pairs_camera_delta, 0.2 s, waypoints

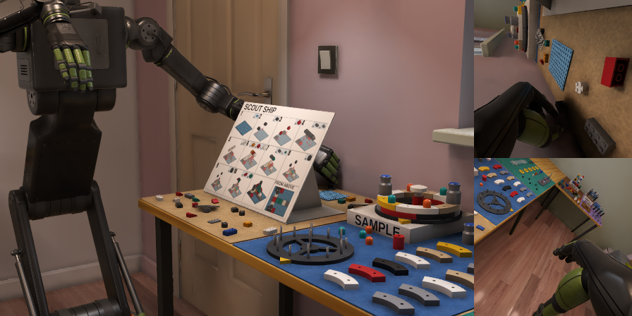R -353 -162 1334, 1 98 17, 57 14 -81, 96, tips 15 -12 123, 21 106 124, 4 106 125, -13 107 122, -28 104 102. L 295 68 1866, 64 68 36, -35 -15 92, 3, tips 17 -34 124, 16 -61 126, 6 -44 75, -10 -40 66, -22 -39 59. Base. Camera 416, -1 -98 -17

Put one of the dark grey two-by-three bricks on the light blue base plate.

R: position x=+1 y=+0 z=+0 | L: position x=-3 y=+5 z=-1 rotation rx=+0.1 ry=-0.1 rz=+0.3 grip=+2 thumb thumb_x=-4 thumb_y=+3 thumb_z=+1 index index_x=+0 index_y=+0 index_z=+0 middle middle_x=+0 middle_y=+0 middle_z=+0 ring ring_x=+0 ring_y=+1 ring_z=+0 little little_x=+0 little_y=-1 little_z=+2 | base forward=+0 left=+0 turn_left=+0.0
